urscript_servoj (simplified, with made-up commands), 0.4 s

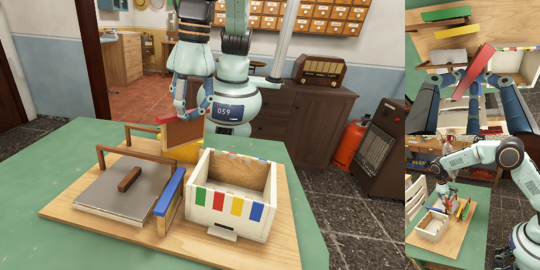R joints 8 37 74 -3 64 -55, 587 -98 211, -1 -5 -100, 67 74 -4, 16, tips 0 -22 146, 10 9 143, -10 9 143. Torso joints 311. Base. Camera 1016 -17 391, -88 -9 -47, -14 99 7
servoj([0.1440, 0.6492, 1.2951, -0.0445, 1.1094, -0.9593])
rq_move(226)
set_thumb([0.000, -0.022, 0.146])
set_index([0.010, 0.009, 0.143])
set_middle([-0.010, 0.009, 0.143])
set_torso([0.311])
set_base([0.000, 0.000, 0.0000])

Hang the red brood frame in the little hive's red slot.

servoj([-0.0063, 0.7590, 1.0998, -0.0711, 1.1956, -1.2413])
rq_move(252)
set_thumb([0.000, -0.012, 0.142])
set_index([0.006, 0.003, 0.140])
set_middle([-0.006, 0.003, 0.140])
